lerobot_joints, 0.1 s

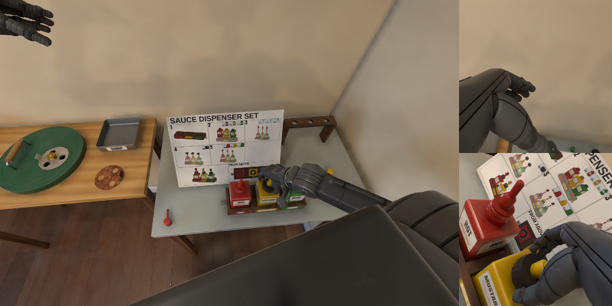R joints -24 51 -14 127 20 -50 26, 345 -248 144, 0 -1 -100, 96 28 0, 52, tips 13 6 105, 20 71 106, 5 71 106, -8 34 49, -18 35 44. L joints 75 52 -43 105 82 -65 74, 560 144 611, 8 -81 -58, -99 -11 2, 81, tips 13 10 103, 18 -89 104, 3 -89 105, -11 -90 102, -24 -88 86. Torso joints 929. Base. Head -20 56. Camera 118 -23 767, 53 -19 -83, -34 -94 0
{"right_j1.pos": -24.3, "right_j2.pos": 50.6, "right_j3.pos": -14.0, "right_j4.pos": 127.1, "right_j5.pos": 20.0, "right_j6.pos": -49.8, "right_j7.pos": 26.4, "right_grip.pos": 65, "right_thumb_x.pos": 13.0, "right_thumb_y.pos": 6.4, "right_thumb_z.pos": 104.8, "right_index_x.pos": 20.4, "right_index_y.pos": 71.1, "right_index_z.pos": 105.7, "right_middle_x.pos": 5.1, "right_middle_y.pos": 71.3, "right_middle_z.pos": 105.5, "right_ring_x.pos": -8.0, "right_ring_y.pos": 34.1, "right_ring_z.pos": 48.8, "right_little_x.pos": -18.4, "right_little_y.pos": 34.5, "right_little_z.pos": 43.9, "left_j1.pos": 74.7, "left_j2.pos": 52.4, "left_j3.pos": -42.9, "left_j4.pos": 105.5, "left_j5.pos": 82.2, "left_j6.pos": -64.9, "left_j7.pos": 74.4, "left_grip.pos": 100, "left_thumb_x.pos": 12.6, "left_thumb_y.pos": 10.3, "left_thumb_z.pos": 103.3, "left_index_x.pos": 17.7, "left_index_y.pos": -89.0, "left_index_z.pos": 104.3, "left_middle_x.pos": 3.3, "left_middle_y.pos": -89.5, "left_middle_z.pos": 105.3, "left_ring_x.pos": -10.6, "left_ring_y.pos": -90.1, "left_ring_z.pos": 102.1, "left_little_x.pos": -23.6, "left_little_y.pos": -87.9, "left_little_z.pos": 85.7, "t1.pos": 929.2, "forward.pos": 0.0, "left.pos": 0.0, "turn_left.pos": 0.0, "pan.pos": -20.0, "tilt.pos": 55.9}

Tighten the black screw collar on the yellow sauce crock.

{"right_j1.pos": -7.7, "right_j2.pos": 69.3, "right_j3.pos": -32.3, "right_j4.pos": 119.2, "right_j5.pos": 58.1, "right_j6.pos": -32.4, "right_j7.pos": -12.6, "right_grip.pos": 67, "right_thumb_x.pos": 13.0, "right_thumb_y.pos": 6.4, "right_thumb_z.pos": 103.8, "right_index_x.pos": 20.4, "right_index_y.pos": 72.2, "right_index_z.pos": 105.6, "right_middle_x.pos": 5.1, "right_middle_y.pos": 72.5, "right_middle_z.pos": 105.5, "right_ring_x.pos": -8.0, "right_ring_y.pos": 34.0, "right_ring_z.pos": 51.7, "right_little_x.pos": -18.4, "right_little_y.pos": 33.5, "right_little_z.pos": 45.9, "left_j1.pos": 74.6, "left_j2.pos": 52.4, "left_j3.pos": -42.9, "left_j4.pos": 105.4, "left_j5.pos": 82.3, "left_j6.pos": -64.8, "left_j7.pos": 74.3, "left_grip.pos": 100, "left_thumb_x.pos": 12.6, "left_thumb_y.pos": 10.3, "left_thumb_z.pos": 103.3, "left_index_x.pos": 17.8, "left_index_y.pos": -89.0, "left_index_z.pos": 104.3, "left_middle_x.pos": 3.3, "left_middle_y.pos": -89.5, "left_middle_z.pos": 105.3, "left_ring_x.pos": -10.6, "left_ring_y.pos": -90.1, "left_ring_z.pos": 102.1, "left_little_x.pos": -23.6, "left_little_y.pos": -87.9, "left_little_z.pos": 85.8, "t1.pos": 929.5, "forward.pos": 0.0, "left.pos": 0.0, "turn_left.pos": 0.0, "pan.pos": -19.9, "tilt.pos": 55.9}
